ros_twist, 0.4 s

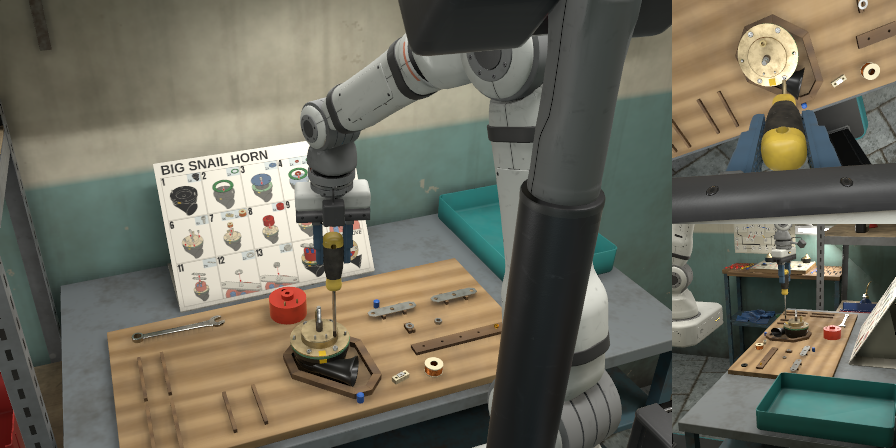R 476 112 1119, 2 -1 -100, -28 -96 0, 31. Base. Camera -400 420 1704, 82 -29 -50, -34 -94 -1

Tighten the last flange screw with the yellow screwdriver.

twist: {linear: {x: -0.005, y: -0.004, z: -0.027}, angular: {x: 0.00, y: 0.00, z: -2.09}}
gripper: {position: 0.022}
cmd_vel: {linear: {x: 0.000, y: 0.000}, angular: {z: 0.000}}
